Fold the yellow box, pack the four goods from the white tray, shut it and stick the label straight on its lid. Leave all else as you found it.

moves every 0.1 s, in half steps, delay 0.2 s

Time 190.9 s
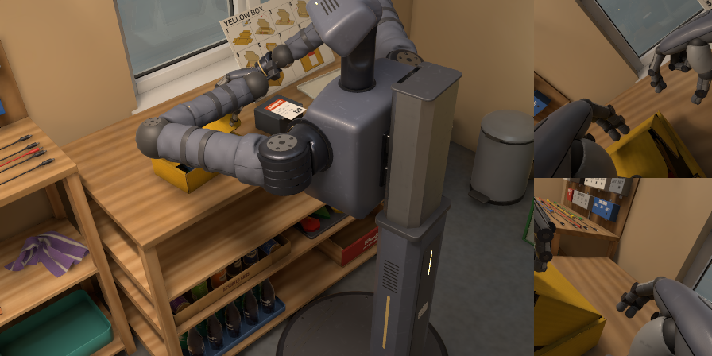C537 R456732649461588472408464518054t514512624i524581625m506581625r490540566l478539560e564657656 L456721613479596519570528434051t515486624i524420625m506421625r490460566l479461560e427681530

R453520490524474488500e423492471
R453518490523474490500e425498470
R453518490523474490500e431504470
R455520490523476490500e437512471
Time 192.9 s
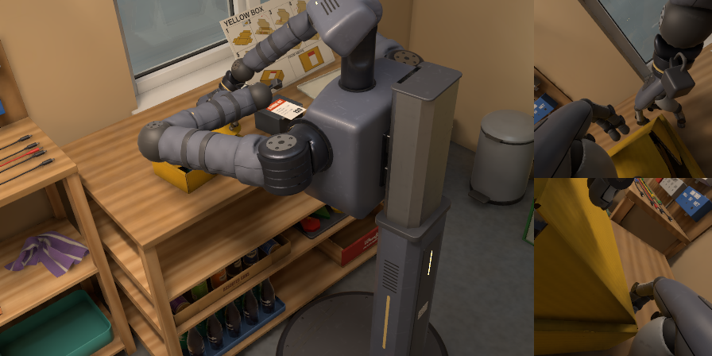C537 R439751644484599496407483468055t514512624i523582625m506581625r490540566l478539560e532663646 L455725614472593526568538438053t516488624i524420625m506421625r490460566l479461560e427684530

L479518517489500487500t500494501
R501500498 L479516517488500484500
L484512512492500490500t500493500
Ri501498499 L493506504e500496500
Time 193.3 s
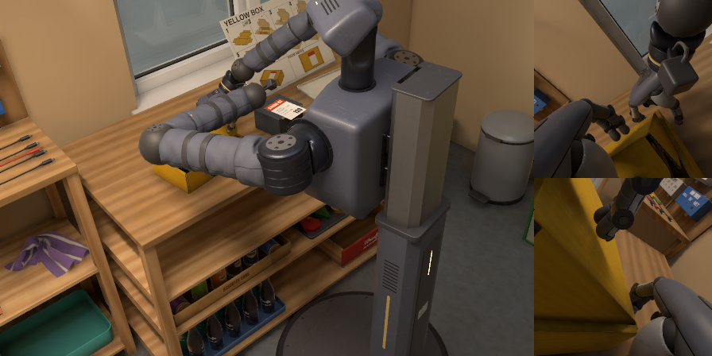C537 R439751644484599496407483468055t514512624i524582626m506581625r490540566l478539560e532663646 L452729617478595520571530436053t515488625i524420625m506421625r490460566l479461560e427686530

hold
hold
L501512498501500502500t499494500
Ri501498500 L505524495503500505500
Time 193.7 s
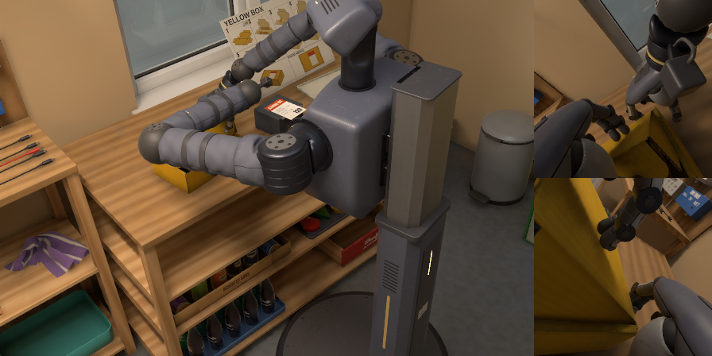C537 R439751644484599496407483468055t514512624i524582625m506581625r490540566l478539560e532663646 L451730618481596518572526435051t515486625i524420625m506421625r490460566l479461560e427685530

L508530492506500508500
L509532490511500513500
L509534490516500519500
L511534490517500521500e507524506
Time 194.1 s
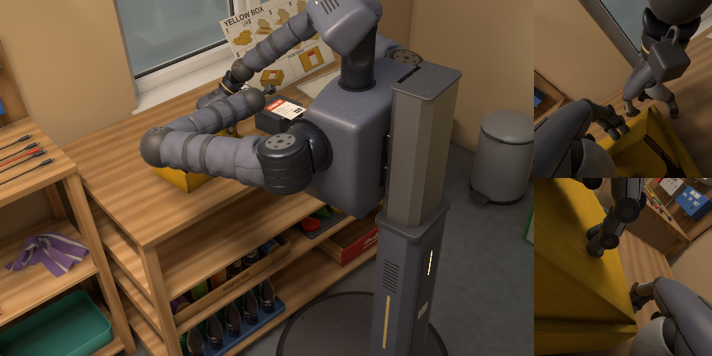C537 R439751644484599496407483468054t514512624i524581625m506581625r490540566l478539560e532663646 L452733617477595520571530436051t515486625i524420625m506419625r490460566l479461560e428688530

L506522493511500513500i500501501m501502500
L503510497t500495499m501503500
L501506498500500500500
Li500503500m500504500
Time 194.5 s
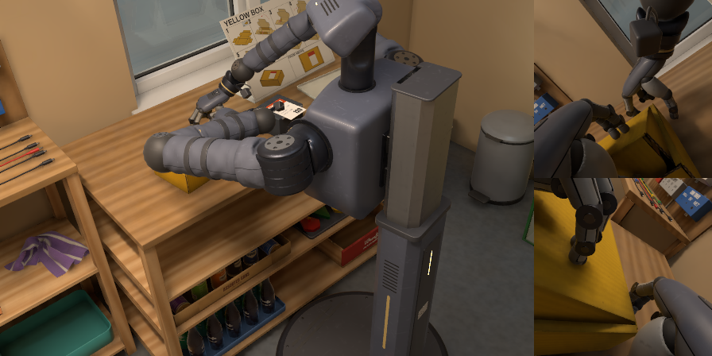C537 R439751644484599496407483468054t514512624i524581625m506581625r490540566l478539560e532663646 L454738615466589531566546440052t515485625i524418626m506418626r490460566l479461560e429692531

Rt501501500i500497500m500499500 Lm500505499
R500494506t501509500i500490500m500491500 L498502499494500492500t500497499
R502486517t500512500i500488500m500488500 L498500501484500481500i500504499m500506499
R508474525498502506500t500511500i500489500m500489500e526502517 L501498498477500475500
R516466527496508514500t500503500i500499500m500498500 L504498493479500478500t500495500m499506500
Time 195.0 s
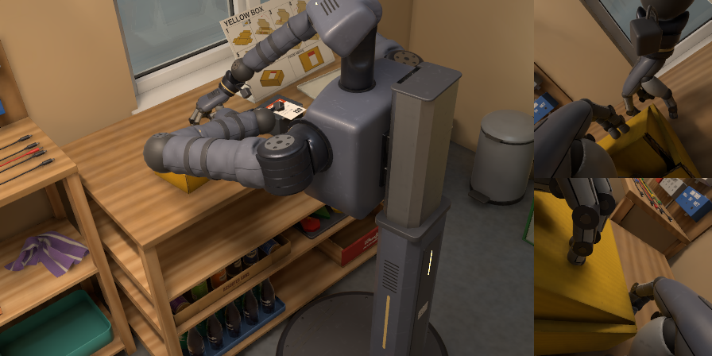C537 R438751644484599496407483468049t515514624i524579625m506578625r490540566l478539560e532663646 L454738615467590530567544440052t515486624i524419626m507418625r490460566l479461560e429692530

R524458527494514523500t501508498i499496499m500496498r500500498l501500498 L509500488481500478500i499503500m499507499
R529450524492518529500t501515496i499492498m500492497r500500497l501500497 L513502483482500481500
R537452518492520529500t500501500i500499500m500499500r500500501l500500501 L510508484484500481500t500502500i500499500
R543458511494520530500t500503500i500499500m500498500r500501500l500500501 L506516491483500479500t500504501
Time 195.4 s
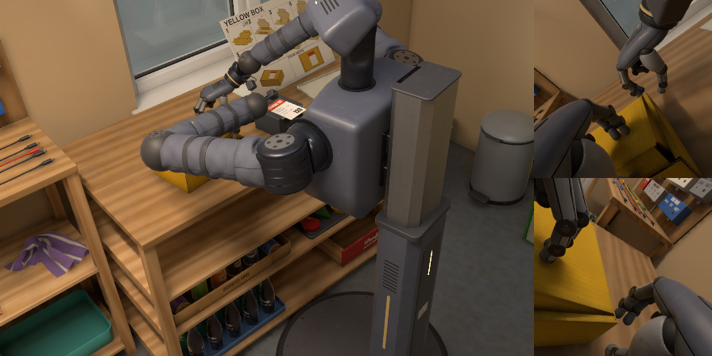C537 R441744650474596495407474474029t515525624i523570625m506569625r490540566l479539559e543663652 L455738613482597516572524435047t515483624i524422625m506420625r490460566l479461560e428690529

R556472500498522531500t499493502i501503501m500503502r500500502l500500502 L501524496482500481500i500498500e500502500
R570486485501524529500 L501528498488500489500t500502500e501504502
R578492477503522528500 L501520498495500495500m500500501
R577494475504520526500 L501510498m500497501
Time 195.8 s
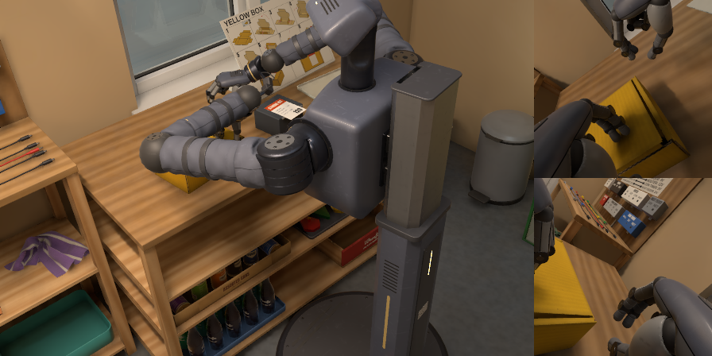C537 R450734652452588498413452489020t515531623i523566625m506565624r490540565l479539559e566672658 L457741611496600503574505433048t515486625i524421625m506424624r490460566l479461560e427691528

R573498476504520524500 Li500500501m500496501
R570502477504522524500 Lm500496501
R570502477502522523500 Lm500495501
R575502474504522526500
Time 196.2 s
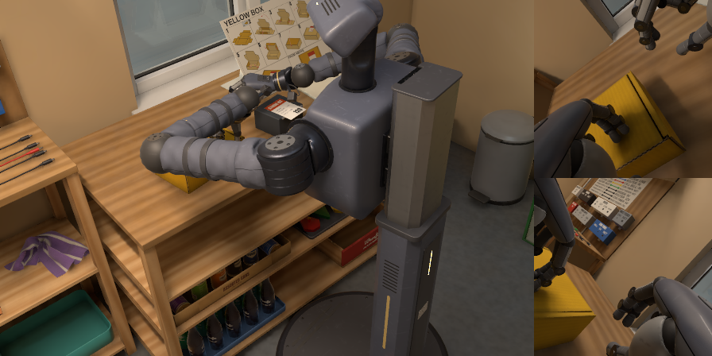C537 R464732647438578508421438500026t515526624i524567625m506567625r490540566l479539560e592692655 L457742610498600502574503433049t515486624i523420625m506424625r490460566l479461560e427691528

R580502469503522528500e569516464 Li501501500m500496500
R583500468503524528500e557498472
R583500468505524528500
R580504469505524528500
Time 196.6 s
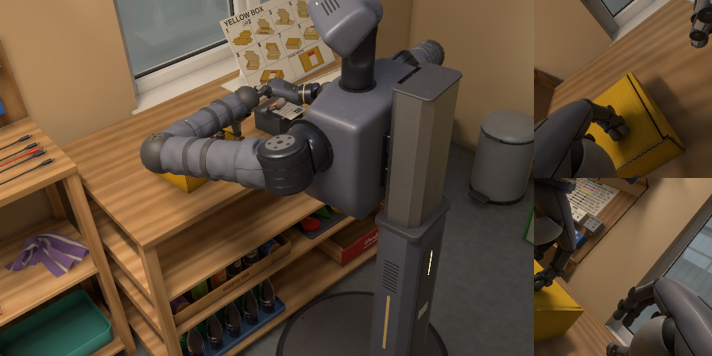C537 R483731642427563524437423511026t515526624i524567625m506567625r490540566l479539560e609700647 L457742610498600502574503433051t515486624i523420626m506421625r490460566l479461560e427691528

R580506471503524528500 Lm501498501
R575516481501526521500 Lm501499501
R567528495501528513500
R561540506501530504500 Lm500499501
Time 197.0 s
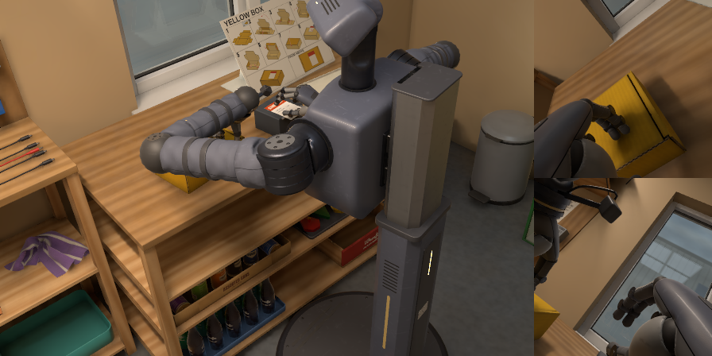C537 R501730636421546540457411517026t515526624i524567625m506567625r490540566l479539560e618699642 L457742610498600502574503433052t515486624i524420625m506419625r490460566l479461560e427691528

R556548515500530500500
R532550521493524494500 Lm500499501
R499546527489514487500 Li500501500m500500501
R480532530489506487500
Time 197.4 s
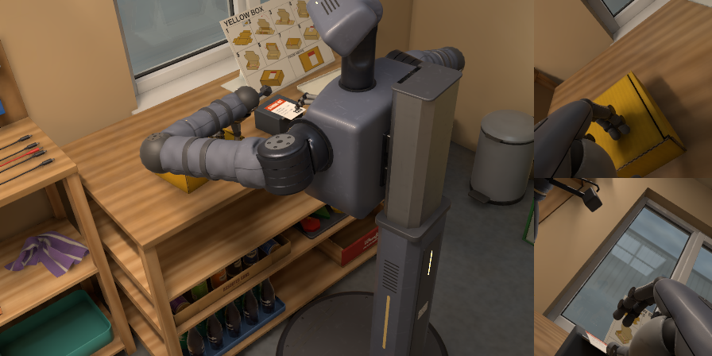C537 R515736637429541557467409525026t515526624i524567625m506567625r490540566l479539560e620702639 L457742610498600502574503433052t515486624i524420625m506419625r490460566l479461560e427691528

R472516528494502492500
R471506523
R473502524 Li499500500
R481502516498500499500
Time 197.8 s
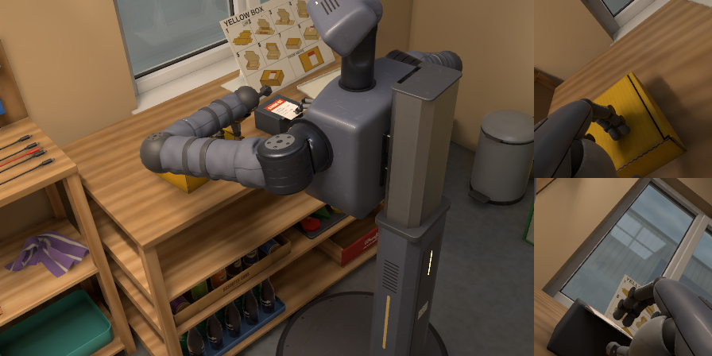C537 R513743643436550559462413533026t515526624i524567625m506567625r490540566l479539560e618705639 L457742610498600502574503433051t515486624i524420625m506420625r490460566l479461560e427691528

Lm500500501
hold
hold
Rt500505500i500496500m500495500 Lt500495500i500505500m500507500
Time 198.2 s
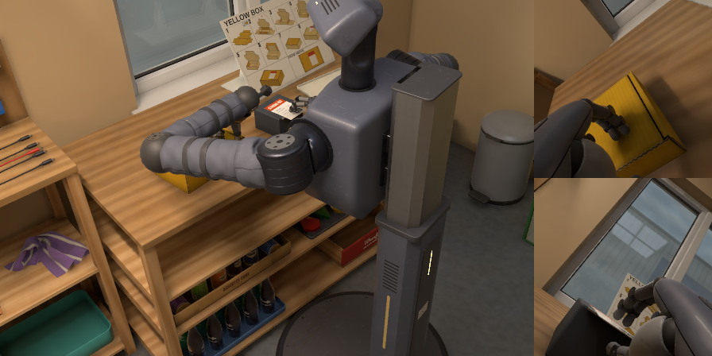C537 R509744647436550559462414533026t515526624i524567625m506567625r490540566l479539560e617707639 L457742611497600502574503433051t515486624i523420625m506420625r490460566l479461560e427691528

Lm500510500
Rt500505500i500496500m500494500 Lt500495500i500505500m500505500
Rt500504500i500496500m500494500 Lt500496500i500505500m500505500
Rt500504500i500496500m500494500 Lt500497500m500504500
Rt500504500i500495500m500499499 Lt500497500
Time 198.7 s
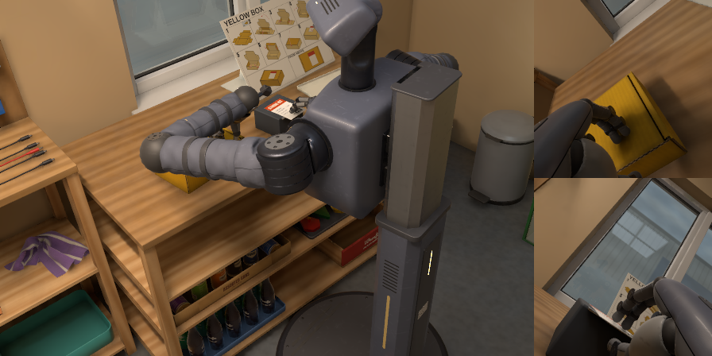C537 R509744647437550559462414533018t515530624i524564625m506563626r490540566l479539560e617707639 L457742611497600502574503433043t515482624i524422625m506425625r490460566l479461560e427691528

Rt500504500i500495500 Lt500497500
Rt500504500i500495500m500500499
Rt500504500i499500500
Rt500504500 Lt500499500i500502500m500501500
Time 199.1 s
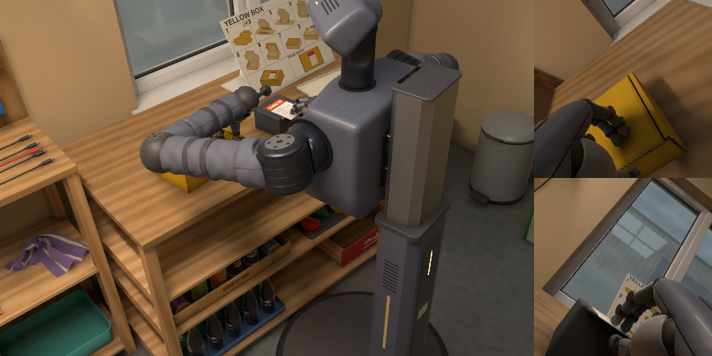C537 R509744647436550559462414533008t515536624i524559626m507559625r490540566l479539560e617707639 L457742611498600503574503433037t515478624i524422626m506430625r490460566l479461560e427691528

Rt500504500 Lt500494499i500505499m500503499r500499498l500499498
Rt500501500i500497499 Lt501490498i499507499m500505499r500500497l500500497
Rt500503498i500495498m500498499r500500499l500500499 Lt501491498i499508499r500500497l501500497
Rt500505498i499494499m500497499r500500497l500500497 Lt501494498r500500497l501500497
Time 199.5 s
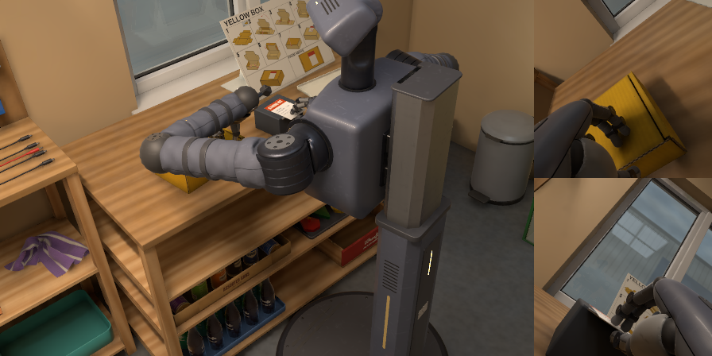C537 R509744647436550559462414533004t515540624i523559626m507559625r490540566l479539560e617707639 L457742611498600503574503433035t515476624i524422626m506430625r490460566l479461560e427691528

R500498500m500496499 L501500498t499509502i500507500m500495501r500500502l500500502
R505490495t500505498i499494498r500500497l501500497 L499476498496502499500i500508500r500499503l500500502
R513480491502500501500t501507498i499494498m499496499r500500497 L492458498498508499500t499508502i500506500
R516468488505500505500t501508498i499494498r500500497l501501498e505480505 L483462495500520500500i500502500r500500502l500500502
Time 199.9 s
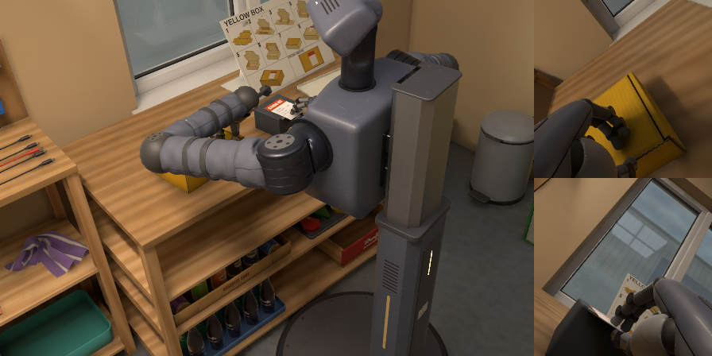C537 R509743647436550559462414533001t515542624i523558626m507558625r490540564l479539557e617707639 L457742610498600502574503433024t516469623i523426625m506433624r490460562l479461556e427691528

R514456485508500510500t501508497m500497498r500500497l500501498 L474476489500530500500i500499500
R512446487511500513500t500507497i499495498m500497498r500500497l500500498 L467486485500534500500l500500501
R504444491515500514500l500500498 L464492486500536500500
R491444494515500514500r500501498l500501498 L464494488498536499500
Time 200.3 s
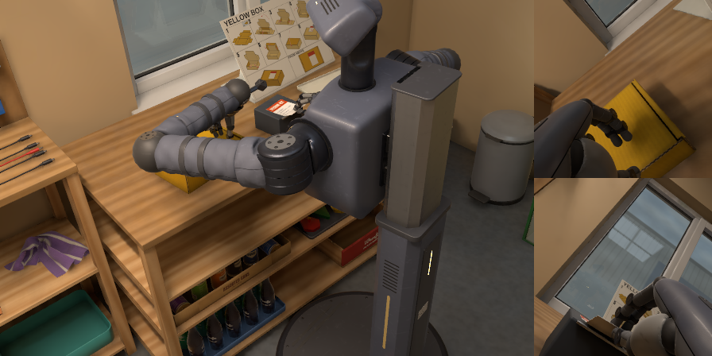C537 R512737644435546560466411531000t516544623i523555625m506556624r491540560l479540555e618703640 L454735609498600501565502424031t515476624i523431625m506429625r490460566l479461560e424687523

R471450486511500513500m500497499 L464492488498536499500
R442470470506500508500 L466492489501538498500e487488449
R420488458r499501499l500501499 L466494487501538498500e489488454
R409496453 L464494486500536500500e492488461
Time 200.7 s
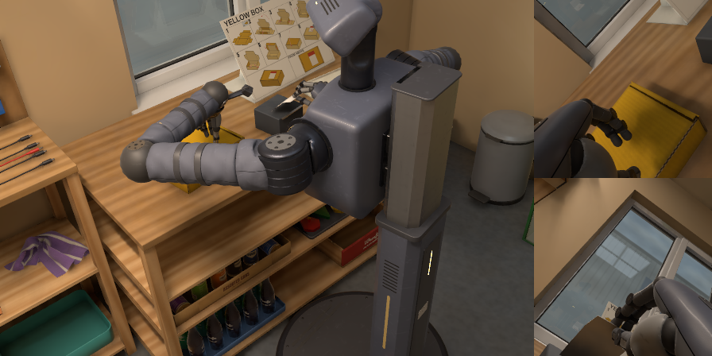C537 R510724642431533564475406522000t515544623i523555625m506556624r491541558l479541552e617704640 L446734607499600500541501409032t515476625i523430625m506429625r490460566l479461560e420685511

R405500452 L464494486500536500500
R406500450i500496499r500501499e397584475 L464494486500538500500
R406500448500500500500e394570472 L466494487500538500500
R406500448e393560466 L464494486500536500500
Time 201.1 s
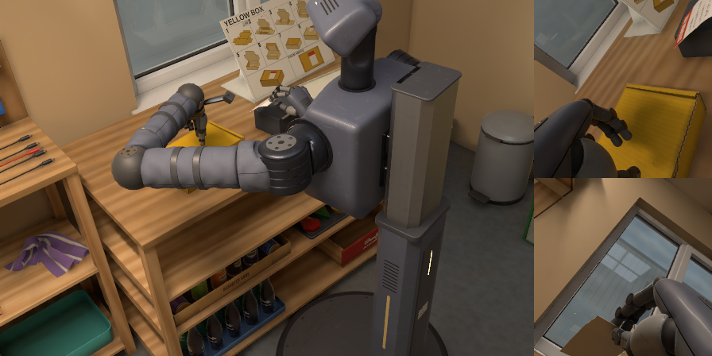C537 R491723633431532565476405521000t515544623i523555625m506556624r490541557l478542551e601724637 L438732604499600501514501401032t515477625i523430625m506429625r490460566l479461560e418682502

R406502450500500500500e394548462 L466492489500536500500
R406500450e397538459 L466494487498538499500
R406500450e398530455 L466494487498538499500
R406500450e401522453 L466494487500538500500
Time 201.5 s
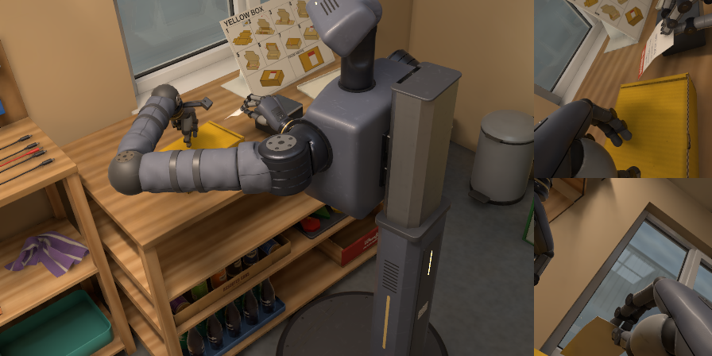C537 R470723622431532565476405521000t516544623i524555625m506556624r490542556l478542551e577738630 L431731601500600501487501401032t515477625i523430625m506429625r490460566l479461560e418682498

R415504455500500500500e413512454 L466494487500538500500
R433518464e438508461 L466494489499538502500
R457526476e463506474 L471494490499532502500
R482516491 L487496495
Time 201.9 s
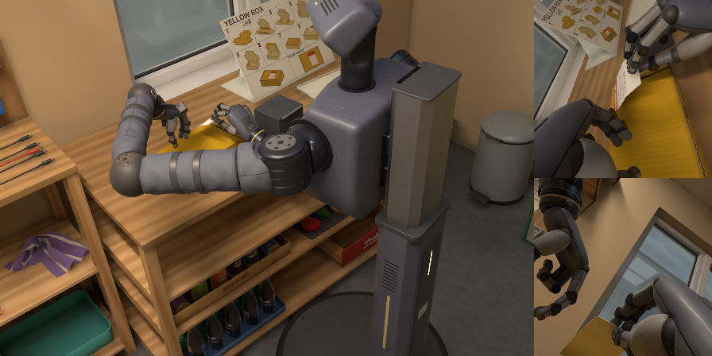C537 R451723613431531565476405521000t516544623i524555625m506556624r490542556l478542551e555743620 L424729599500600500462501407032t515477625i523430625m506429625r490460566l479461560e418684499

L496498499500504500500
hold
hold
R504500501492500506500
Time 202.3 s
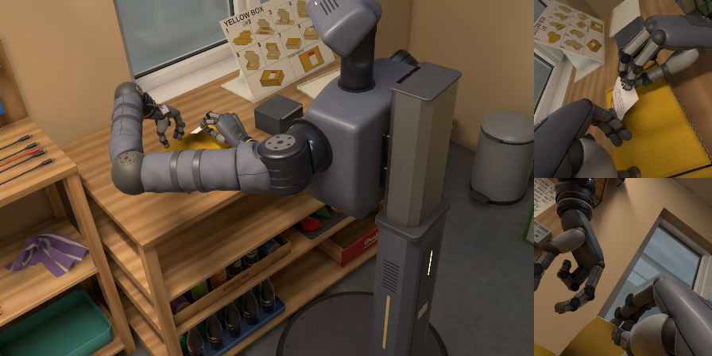C537 R443727609431531565476405521000t516544623i524555625m506556624r490542556l478542551e550744617 L419728597500600500446500416032t515477625i523430625m506429625r490460566l479461560e418684501

R508504502487502511500
R508510502490502508500
R504518499 L505500503
R503522497497500497500 L522504526
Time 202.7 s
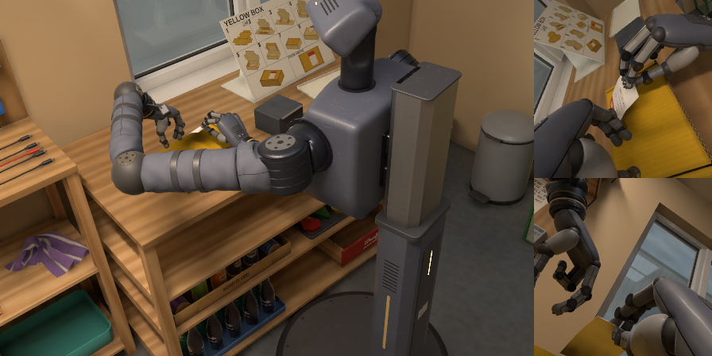C537 R444727609430532564480405526000t516544623i524555625m506556624r490542556l478542551e551745615 L419728597500600500446500416032t515477625i523430625m506429625r490460566l479461560e418684501

R505520495494500492500 L541510548
R507518496490500489500 L551512559
R507518496488500489500 L551514559
R506518493489500487500t499506498r500501499 L543522549
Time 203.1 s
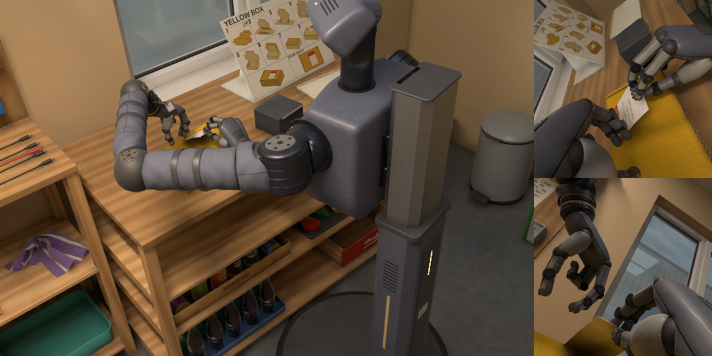C537 R445731608431536563479407529000t516544623i524555625m506556624r490542556l478542551e552746614 L424729603500600500446500416032t515477625i523430625m506429625r490460566l479461560e419685506

R505518495488500484500 L534530538500498500500e510506532
R505518495486500484500 L526534527
R503516495486500484500e499500496 L521532522
R503510497490500489500 L512530511
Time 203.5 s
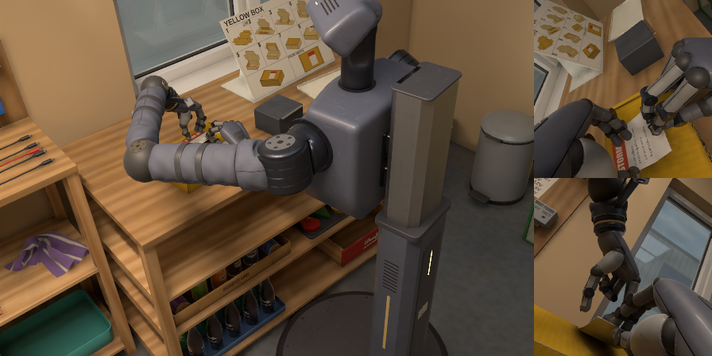C537 R446736607435548559470412538000t515544623i524554625m506556624r490543556l478542551e554747612 L433734613500600500447500415032t515477625i523430625m506429625r490460566l479461560e422687516

L503526505
L498526499
L501524498
Rt500509497 L501522498
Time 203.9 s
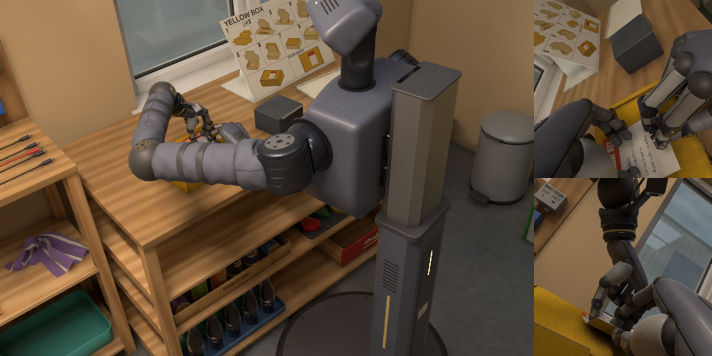C537 R447739606439557555463418544000t515543623i524554625m506556624r490543556l478542551e553748612 L436741616500600500447500415032t515477625i523430625m506429625r490460566l479461560e423690519

hold
hold
R501496498t500504498i499498499m500498499 Lm501499501
R503496497t500499500i500499500m500499500
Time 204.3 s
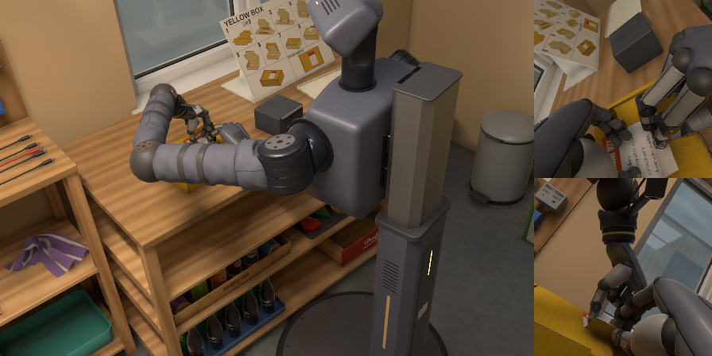C537 R447739606439557555463418544000t515543624i524554625m506556624r490543556l478542551e553747611 L436741617499600500447500415032t515477624i523430625m506430625r490460566l479461560e423690519

R505494495t500498500i500502500m500502500 Li501499501
R505494495t500498500i500504500m500504500
R508494494t500498499i500505500m500505500 Lt498499500
R511494490t500493499i500508500m500508500r500499502l500499501 Lm500498502
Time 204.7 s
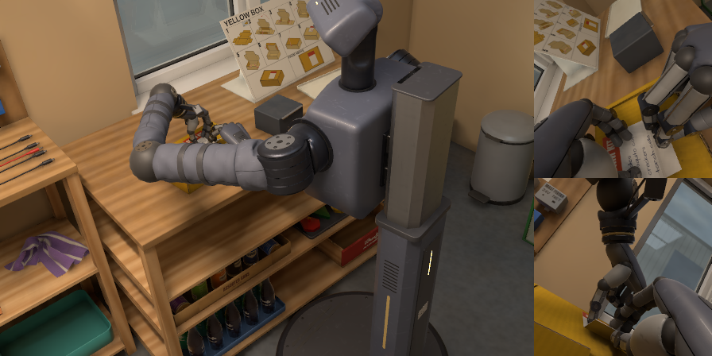C537 R448738606439557555463418544000t515539625i524554625m506556624r490543556l478542551e554748611 L436741617499600500447500415032t516477624i524430625m507430625r490460566l479461560e423690519

R514494487t500491499i500507501m500507501r500498506l500500503
R515494483498500499500t500492499i500505501m500504501r500499504l500499503
R515494481i500503500l501498506 Lt498499500i500497501m499497502
R513498489497500497500t500499500r500498503 Lt498499500i500497500m499496501
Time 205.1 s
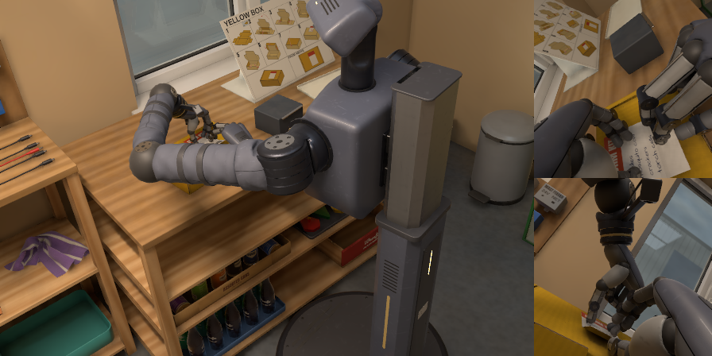C537 R449738605439557556463418544018t515530625i524563625m507564624r490541558l478541552e555748611 L436741617500600501447501415031t516477624i524431625m507431625r490460566l479461560e423690519

R513498489496500493500t500502500r500498504l500500503 Lt498499500i500497500
R514496487492500490500l500500502
R514494487488500489500r500500502
R513492489488500489500e493502494 Lm500497502
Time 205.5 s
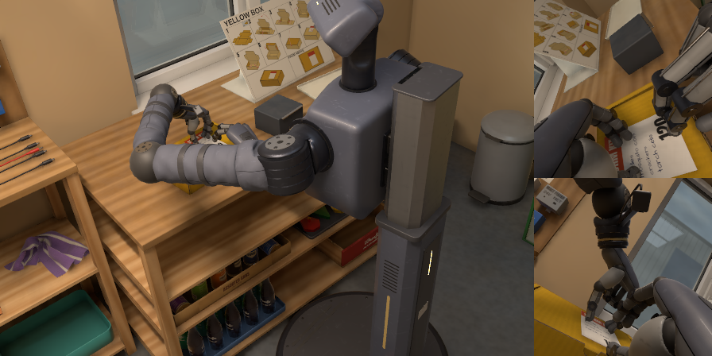C537 R453737601441559554461420546024t515527624i524565625m507565625r490539563l479539558e556749609 L436741616500600501447501415031t515476624i524430625m506430625r490460566l479461560e423690519

R508496494494500492500r500501501 Lt498500500
Rr500501501
Lm501496502
R497502503 Lt498500500
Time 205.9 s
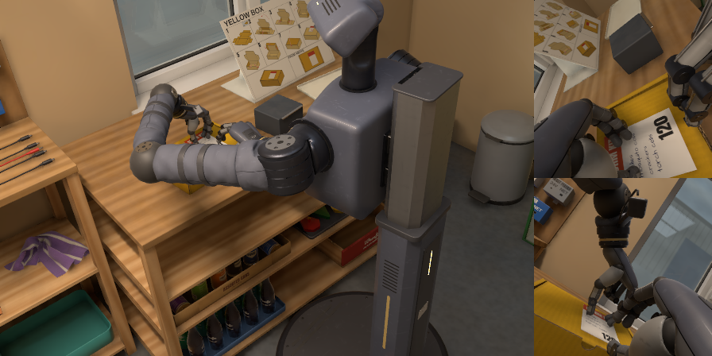C537 R457735598445567550456426551022t515528624i524565625m507565625r490540565l479539559e555750607 L436741616500600501447501415031t515476624i524430625m506430625r490460566l479461560e423690519

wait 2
R497502505
Lm500495502
R497504505 Lt498501500
Lt498501501
R497502503 Li500499501
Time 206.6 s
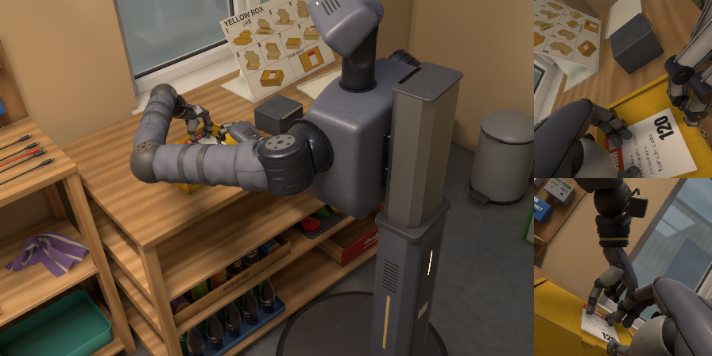C537 R456735598445567550456426551022t515528624i524565625m507565625r490540566l479539559e555750608 L436741617500600501447501415032t515476624i524429625m506430625r490460566l479461560e423690519

hold
R505494514497496495500 L499514498498502499500t497506500i499495500m500490502
R521480539495488488500 L502496494t497507500m500490502
R535468557492482483500 L498482499498502499500t498508500i500495500m501490502
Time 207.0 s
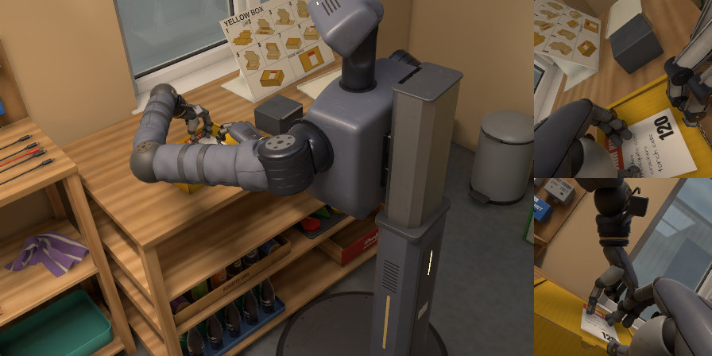C537 R456736599445568549455427551022t515528624i524565625m507565625r490540566l479539559e555750608 L436741616500600501447501415032t515476625i524429626m506430625r490460566l479461560e423690519

R544462561492478481500e545462580 L485476517t501503500i501499500m501493501
R543464563491478479500e546450586 L477484523500502500500t502499500i501501500m500503499
R541470573490478477500e552442584 L483506516i500502500m500506498
R537474580488478474500e557432583 L492522506
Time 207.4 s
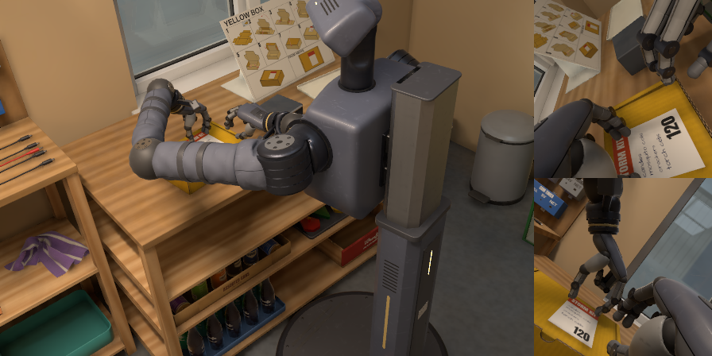C537 R464729610448577538439436547022t515528624i524565625m507565625r490540566l479539559e563745620 L434738618500600500446500416046t513483625i524424626m507419627r490460566l479461560e423689520

R538478582487480472500e559422582 L498528501
R540480585485480471500e564414573 L500524500
R539480587485480471500
R536482590485480471500 L499508498t501499500
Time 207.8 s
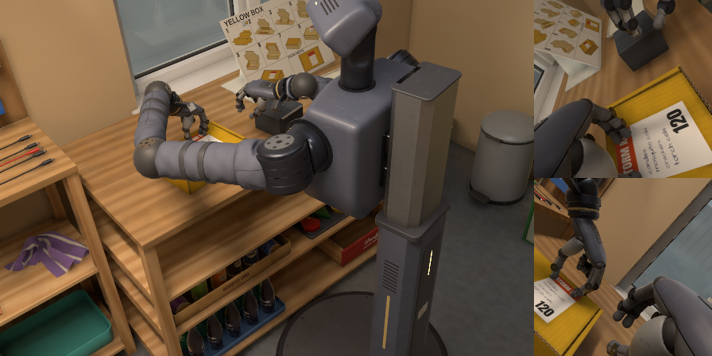C537 R472725625458587525423451542022t515528624i524565625m507565625r490540566l479539559e575730638 L433741620500600500446500416041t515481625i524426626m507426625r490460566l479461560e425690523

R534482590485480471500 L499490496m499500501
R527484569487484478500 L512478487
R514490533492492490500 L535476468
L554486450e481488447
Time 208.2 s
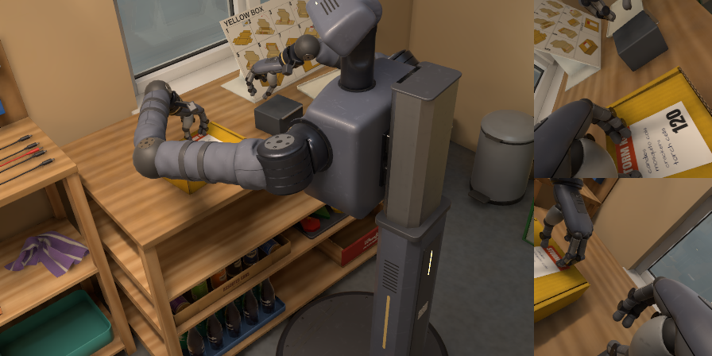C537 R482720646477597509409476532022t515528624i524565625m507565625r490540566l479539559e587712649 L433740619500600500446500416040t515481625i523426626m506425626r490460566l479461560e425690522

R501500496 L561494442e481486445
L550502451
L529514475
L511524490
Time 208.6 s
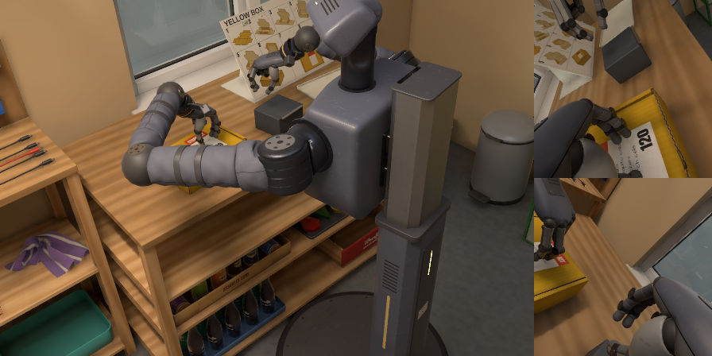C537 R484719648480598506407479531022t515528624i524565625m507565625r490540566l479539559e589709650 L443737610500600500446500416040t515481625i523426626m506426626r490460566l479461560e421687513

L502528499
L500526500
hold
Lm501499500
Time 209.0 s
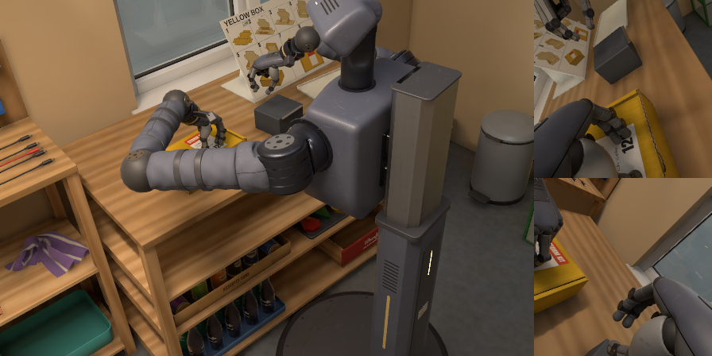C537 R484719648480598506407479531022t515528624i524565625m507565625r490540566l479539559e589709650 L447741606500600500446500416040t515481625i523426626m506426626r490460566l479461560e420689509

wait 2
Lt500499500
Lm500499501
hold
Li500499499
R500500500 Lm500498500
Lm500498501
R500500500 Li500500501
R500500500 Lt499499499
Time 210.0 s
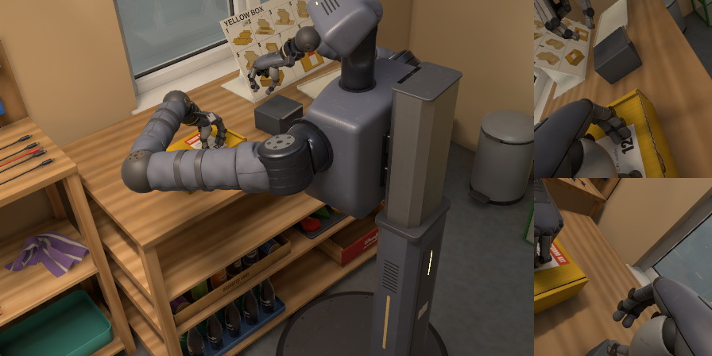C537 R484719647480598506407479531022t515528624i524565625m507565625r490540566l479539559e589709650 L447742607500600500446500416040t515481625i524425625m506426625r490460566l479461560e420690510

Lm500498501
L499508498
L499486498t500501500
L497456495
L486442484502496501500t501501501
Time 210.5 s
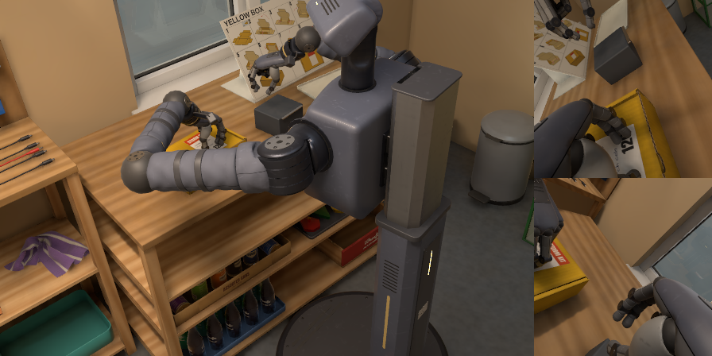C537 R484719647480598506407479531022t515528624i524565625m507565625r490540566l479539559e589709650 L447742606500600501446501416040t514480624i523425626m506425625r490460566l479461560e420690509

L473450468502492499500m500501500
L457462450505490497500e489480433
L443472433507486498500
L439480426507484498500
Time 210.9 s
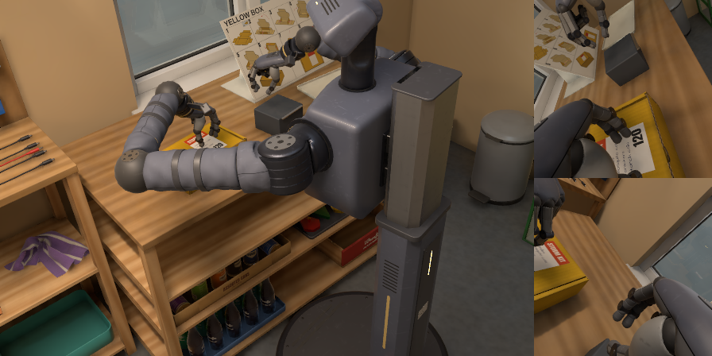C537 R484719647480598506407479531022t515528624i524565625m507565625r490540566l479539559e589709650 L443731602501600502449502414041t515481624i523425626m506425626r490460566l479461560e419686505

L439480426507484496500
L438480428507484496500
L438480428507484496500e512490416
L438480428507484496500
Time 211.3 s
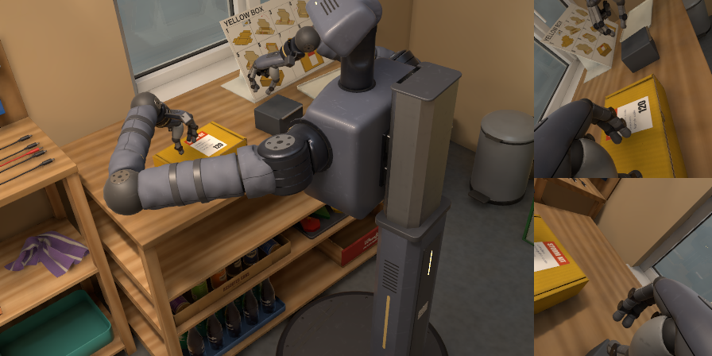C537 R484719647480598506407479531022t515528624i524565625m507565625r490540566l479539559e589709650 L429726586502600508460508409041t515481625i523425626m506425626r490460566l479461560e418684485

L439480426507484498500
L439480426507484498500
L442480431505484495500
L462488455503490497500
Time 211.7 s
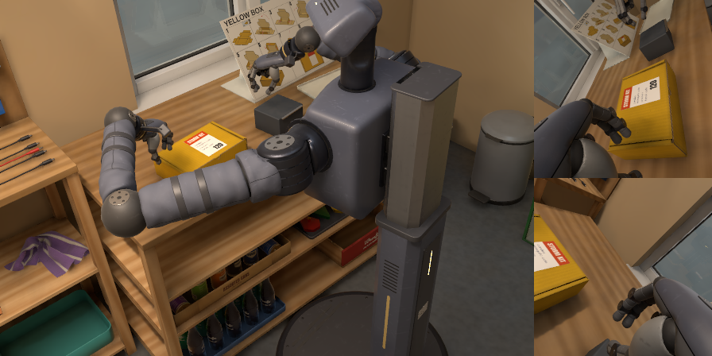C537 R484719647480598506407479531022t515528624i524565625m507565625r490540566l479539559e589709650 L415721571503599514472515405041t515481625i523425626m506425626r490460566l479461560e421683467

L488496484
hold
hold
hold
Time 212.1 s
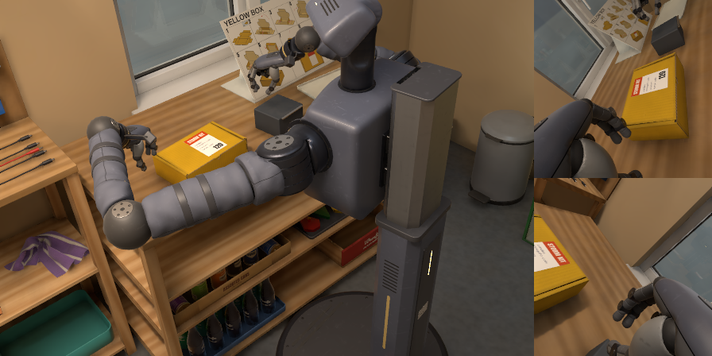C537 R484719647480598506407479531022t515528624i524565625m507565625r490540566l479539559e589709650 L409719563504598517478517404041t515481625i523425626m506425626r490460566l479461560e424682458

hold
hold
hold
hold
